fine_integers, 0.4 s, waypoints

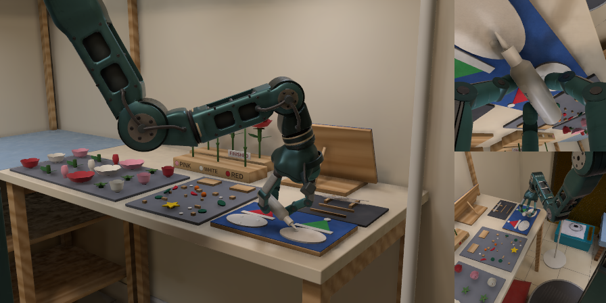R 448 -172 63, -1 47 -88, -52 75 40, 34, tips 0 -24 152, 24 14 153, -21 12 152. Base. Camera -219 -875 387, 59 78 -21, 79 -61 -2
44778,-17166,6345,-7998,28253,7036,3393,0,-2442,15224,2379,1374,15318,-2070,1195,15159,0,0,0

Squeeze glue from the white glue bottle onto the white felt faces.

43573,-18396,5857,-8106,28249,7055,3157,0,-2431,15225,2022,1169,15209,-2073,1139,15153,14,0,-1
